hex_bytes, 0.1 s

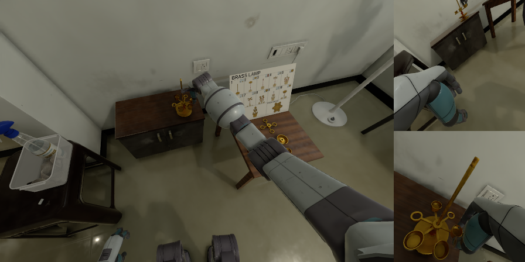R -24 706 686, -5 100 1, -19 -2 98, 14, tips 22 34 153, 23 81 155, 9 55 82. L -339 879 -87, 0 100 -1, 12 -1 -99, 45, tips 21 -25 153, 30 -91 154, 6 -91 154. Base. Head -7 58. Camera 1215, 0 85 53, 100 0 0

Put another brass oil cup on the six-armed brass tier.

800800800800800800E647F37E680080080D8008008008008008008008008008009DE800800800800800800800800800800800800800800
